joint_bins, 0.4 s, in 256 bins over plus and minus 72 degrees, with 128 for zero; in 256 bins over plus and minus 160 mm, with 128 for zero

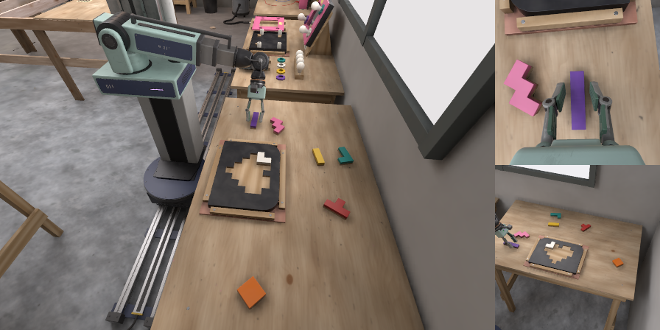R joints -93 80 42 52 -33 -84 100, 148 540 28, 54 -2 -84, -4 -100 0, 43. Torso joints 647. Camera 977 604 642, -67 -8 -74, -11 99 0

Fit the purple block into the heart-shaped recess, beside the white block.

128 128 128 128 128 128 128 35 128
